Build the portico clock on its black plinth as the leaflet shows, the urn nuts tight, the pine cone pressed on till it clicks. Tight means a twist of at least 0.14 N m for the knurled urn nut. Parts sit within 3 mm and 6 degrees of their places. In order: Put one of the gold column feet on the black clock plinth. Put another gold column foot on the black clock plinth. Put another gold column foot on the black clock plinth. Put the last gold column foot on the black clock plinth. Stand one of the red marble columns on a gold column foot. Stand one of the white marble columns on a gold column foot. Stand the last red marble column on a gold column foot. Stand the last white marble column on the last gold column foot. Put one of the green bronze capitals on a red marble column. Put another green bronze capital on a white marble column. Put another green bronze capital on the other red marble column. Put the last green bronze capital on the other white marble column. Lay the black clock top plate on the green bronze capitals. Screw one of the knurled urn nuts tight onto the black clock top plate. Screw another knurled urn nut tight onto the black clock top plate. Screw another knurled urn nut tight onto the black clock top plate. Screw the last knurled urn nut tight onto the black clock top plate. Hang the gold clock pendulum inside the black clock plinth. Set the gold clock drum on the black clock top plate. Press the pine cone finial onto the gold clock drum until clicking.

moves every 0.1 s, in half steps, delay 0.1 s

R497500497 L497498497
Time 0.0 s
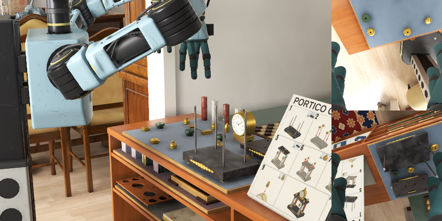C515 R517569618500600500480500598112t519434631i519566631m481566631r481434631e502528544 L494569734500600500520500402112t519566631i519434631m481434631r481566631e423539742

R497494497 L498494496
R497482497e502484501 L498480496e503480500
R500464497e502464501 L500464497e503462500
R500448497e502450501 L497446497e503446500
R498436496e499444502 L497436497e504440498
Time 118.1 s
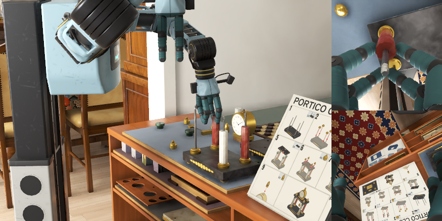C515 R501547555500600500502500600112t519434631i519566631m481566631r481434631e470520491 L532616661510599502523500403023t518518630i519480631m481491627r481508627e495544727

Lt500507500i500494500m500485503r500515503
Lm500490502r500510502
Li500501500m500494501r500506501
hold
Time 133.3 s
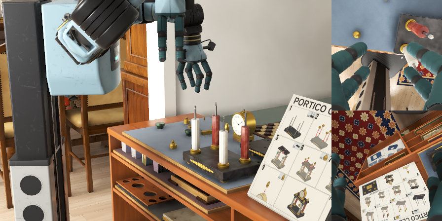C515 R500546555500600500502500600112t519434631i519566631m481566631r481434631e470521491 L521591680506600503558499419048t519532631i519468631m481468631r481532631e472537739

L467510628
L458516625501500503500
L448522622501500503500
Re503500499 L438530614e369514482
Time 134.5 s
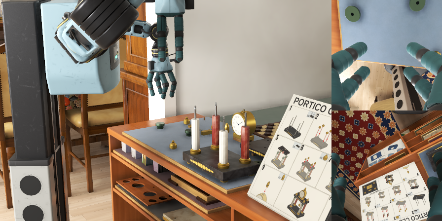C515 R500546555500600500502500600112t519434631i519566631m481566631r481434631e470521491 L493613737502600500559499419048t519532631i519468631m481468631r481532631e418540732

L472582585501500503500e512508507
L478580570e518514509
L484576555
L488566535502500501500
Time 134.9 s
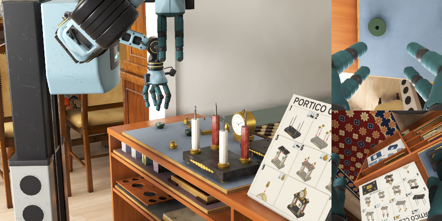C515 R500546555500600500502500600112t519434631i519566631m481566631r481434631e470521491 L489628751500600499559499419048t519532631i519468631m481468631r481532631e421542733

L492556519
L496536507
hold
hold
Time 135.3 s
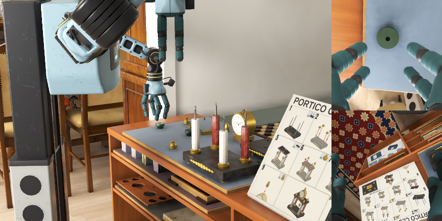C515 R500546555500600500502500600112t519434631i519566631m481566631r481434631e470521491 L488636753500600499559500419048t519532631i519468631m481468631r481532631e425542735

hold
hold
hold
L499498497
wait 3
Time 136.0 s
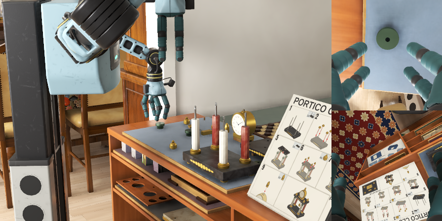C515 R500546555500600500502500600112t519434631i519566631m481566631r481434631e471521491 L488636753500600500559500419048t519532631i519468631m481468631r481532631e425542735

L499514497500496500500
L500528496500492500500
L500536496500492500500e513512505
L500534496
L499528497
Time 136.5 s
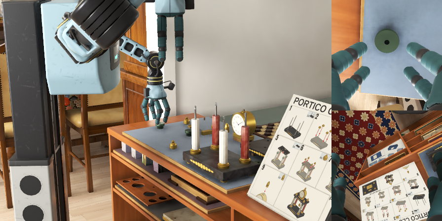C515 R500546555500600500502500600112t519434631i519566631m481566631r481434631e470521491 L488640752499600500562500421048t519532631i519468631m481468631r481532631e427544736

L498522499
L498512499
hold
hold
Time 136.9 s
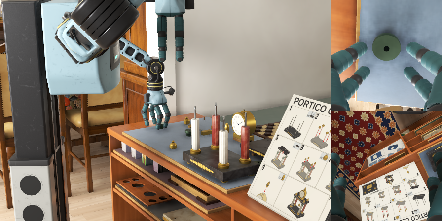C515 R500546555500600500502500600112t519434631i519566631m481566631r481434631e470521491 L488644752500600500562500422048t519532631i519468631m481468631r481532631e429544736

hold
Lt500489500i500511500m500511500r500489500
Lt500492499i500513498m500513498r500487498
Lt500497500i500504500m500504500r500496500
Lt500496500i500504500m500504500r500495500
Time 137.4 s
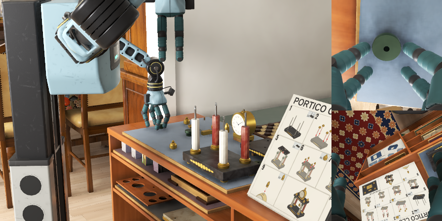C515 R500546555500600500502500600112t519434631i519566631m481566631r481434631e470521491 L488644752500600500562500422032t519524630i519476630m481477631r481523630e429544736

Lt500496500i500507499m500507499r500493499
Lt500482494i500527489m500527489r500473489
Lt500472487i500541476m500540476r500460476
Li500539477m500533479r500467479
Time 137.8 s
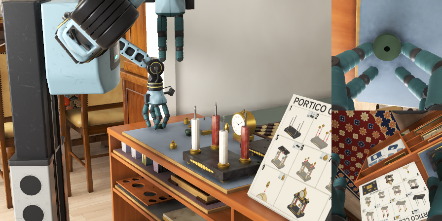C515 R500546555500600500502500600112t519434631i519566631m481566631r481434631e470521491 L488644752500600500562500422027t519522630i519479630m481491627r481509627e429544736

Lt500476490i500535482m500518490r500482490
Lt500481493i500530486m500513494r500488494
L501486498t500484495i500526490m500509497r500491497
L501464498t500486496i500523492m500506498r500494498
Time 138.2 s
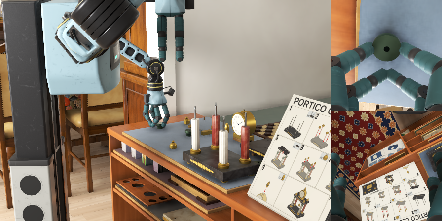C515 R500546555500600500502500600112t519434631i519566631m481566631r481434631e470521491 L489644752500600500562500422027t519521630i519479630m481495626r481506626e429544736

L506442489t500488497i500520493m500503499r500497499
L518428476t500490498i500517495m500501500r500499500e480494491
L534424455t500492499i500514496m500498501r500502501
L550426434t500494499i500511497m500496502r500504502
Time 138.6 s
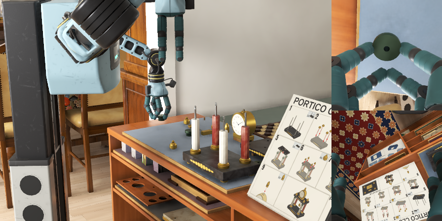C515 R500546555500600500502500600112t519434631i519566631m481566631r481434631e471521491 L491633749500600500562500422028t519522631i519478631m481493627r481507627e425543735

L560432419t500495499i500509498m500494502r500506502
L565438410t500496499i500507498m500493502r500507502e537498515
L566442404t500497500i500506499m500493502r500507502e545504518
L563446400t500498500i500505499e556506519
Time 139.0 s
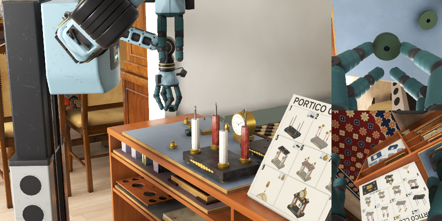C515 R501546555500600500502500600112t519434631i519566631m481566631r481434631e470521491 L503621734500600500562500422029t519523631i519478631m481487629r481514629e430542737

L561448399498502499500m500496501r500504501
L560450398
L559452395i500504499
L556454392i500505498m500501500r500500501
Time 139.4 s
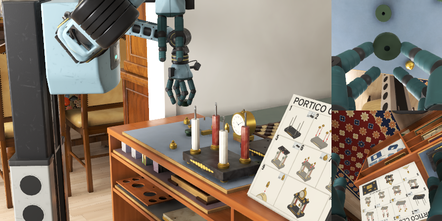C515 R500546555500600500502500600112t519434631i519566631m481566631r481434631e470521491 L514612716500600500561500421030t519523632i519478631m481483630r481517630e444541741

L553456393500502500500t500495499i500507498r500498500
L552456392i500508498m500503499r500497499
L550458391r500497499
L549460388498502499500i500507499m500501500r500499500
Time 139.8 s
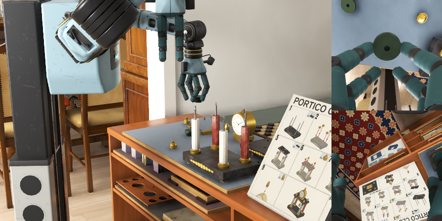C515 R501546555500600500502500600112t519434631i519566631m481566631r481434631e470521491 L524605697500600501561501421029t519523632i519478631m481485629r481515630e463539741

L547462387t500496499i500506499m500499501r500501501
L546462386t500497499i500505499m500498501r500502501e615466460
L545462383i500504499m500497501r500503501e612466452
L544464385e611466437
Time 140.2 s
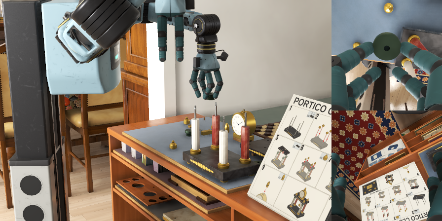C515 R501546555500600499502501600112t519434631i519566631m481566631r481434631e470521491 L533598676499600500560501420029t519523631i519477632m481484630r481516630e484534734

L540466383498502499500t500498499
L539468382i500504499
L535470380i500505499
L534474378t500495499i500508498m500503499r500497499
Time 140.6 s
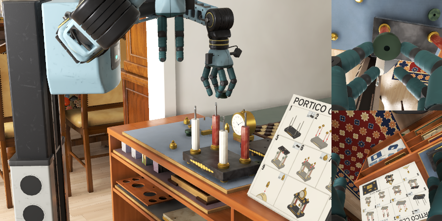C515 R501546555500600499502500600112t519434631i519566631m481566631r481434631e470521491 L540593656499600501560501420030t519523631i519477632m481483631r481518631e502529721

L531478380t500493499i500511497m500506498r500494498
L529484384i500511497m500507498r500493498e563488404
L523492394499502497500m500504499r500496499e550492411
L518502408t500495499i500508498m500499500r500501500e540496417
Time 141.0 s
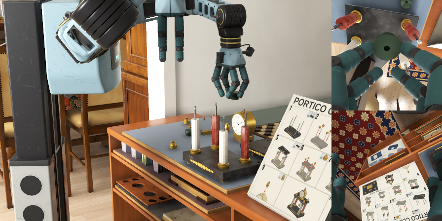C515 R501546555500600500502500600112t519434631i519566631m481566631r481434631e470520491 L545590635499600501559501419028t519522631i519478632m481488629r481512629e514527704

L511514429t500496499i500507498m500497501r500503501e528504436
L508526452t500497499i500506498m500496501r500504501e518514458
L504528475496500498500i500505499m500496501r500504501e511514476
L502518492t500497499i500504499
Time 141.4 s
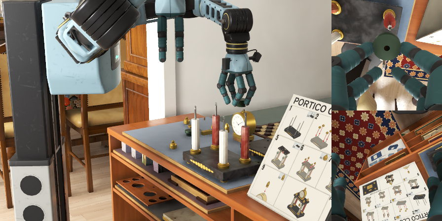C515 R501547554500600500502500600112t519434631i519566631m481566631r481434631e470520491 L547594624499600501559501419029t519523631i519478631m481485630r481515630e519528694

Lm500497501r500503501
Lt500498500
Lt500497499i500505498m500499500r500501500
Li500506498m500501499r500499499
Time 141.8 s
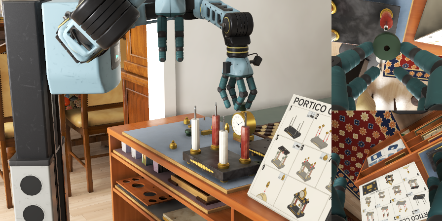C515 R500546555500600500502500600112t519434631i519566631m481566631r481434631e470521491 L547595624500600500559500419030t519523632i519477632m481483630r481518631e519529694

Lm500501500
Lt500496499i500507498m500503499r500497499
L497498505t500493498i500511497m500506498r500494498
Lt500492498i500513496m500507498r500493498
Li500512497
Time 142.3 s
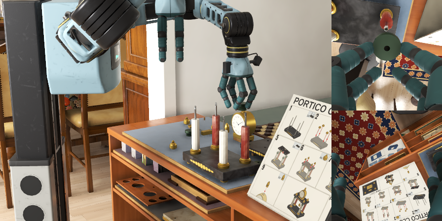C515 R501547555500600500502500600112t519434631i519566631m481566631r481434631e470521491 L547595624500600500559500419028t519522631i519478631m481488629r481513629e519528695

Lt500493498i501511497m500502500r500498500
Lt500495499i501509498m500498501r500502501
Lt500496499i501507498m500496501r500504501
L499500502t500497500i501505499m500494502r500506502
L503500506
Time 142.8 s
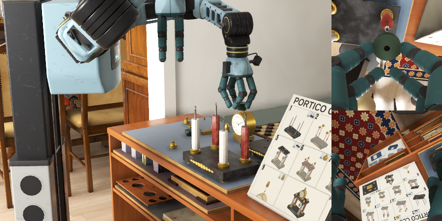C515 R501547555500600500502500600112t519434631i519566631m481566631r481434631e470521491 L547595624500600500559500419029t519522631i519478631m481488629r481513629e519529695

L510502510t500498499i501504499m500496501r500504501
L514504512r500503501
L514506512m500498500
L509506509t500496500i501506499m500501500r500499500
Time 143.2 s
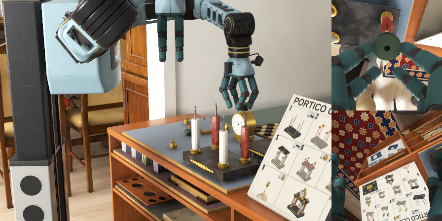C515 R501547555500600500502500600112t519434631i519566631m481566631r481434631e470521491 L549595625500600500559500419030t519523631i519478631m481483630r481517630e519529695

L503506506t500493499i501511497m500506498r500494498
L500508504t500490497i501515495m500510496r500490496
L499508502t500492498i501513496m500507498r500493498
L499510502t500494498i501510497m500501500r500499500
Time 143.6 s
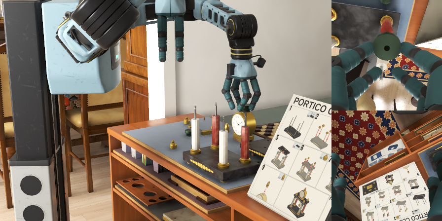C515 R500547555500600500502500600112t519434631i519566631m481566631r481434631e470521491 L550597626500600500559500419028t519522631i519478631m481489628r481511628e519530695

L497510501t500496499i501508498m500496502r500504502
L497508501t500497499i501506498m500494502r500506502
hold
Lt500497500i501505499m500496501r500504501
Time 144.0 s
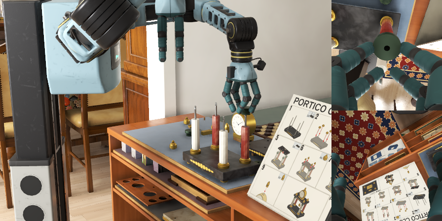C515 R501547555500600500502500600112t519434631i519566631m481566631r481434631e470521491 L550599626500600500559500419029t519523631i519478631m481487629r481514630e519531695

Li501504499m500497501r500503501
Li501505498m500499500r500501500
L498500504i501505499m500499500r500501500
L498506504i501504499m500499500r500501500
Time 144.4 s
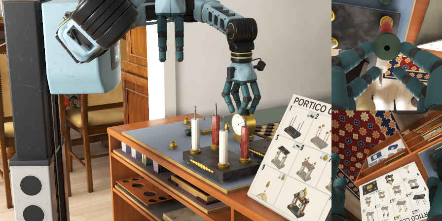C515 R501547555500600500502500600112t519434631i519566631m481566631r481434631e470521491 L550599626500600500559500419029t519523632i519478631m481484630r481517630e519531695

L496514503t499498499
L497522501m500498500r500502500
L497528501
L499530502t500497499i501505499m500501500r500499500
